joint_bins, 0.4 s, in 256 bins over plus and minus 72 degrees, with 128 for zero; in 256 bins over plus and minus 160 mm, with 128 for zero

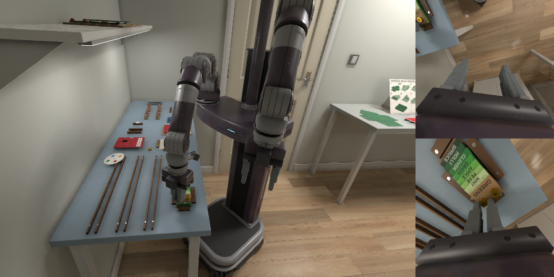R joints -38 54 22 61 1 44 16, 455 120 46, -1 0 -100, -36 93 0, 14. L joints 29 0 33 104 0 42 0, 349 349 220, 1 0 -100, -49 87 -1, 62. Torso joints 724. Base. Camera 765 575 586, -61 -63 -48, -74 67 6

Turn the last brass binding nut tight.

129 125 130 131 127 125 217 21 128 128 128 128 128 128 128 170 128 128 128 128
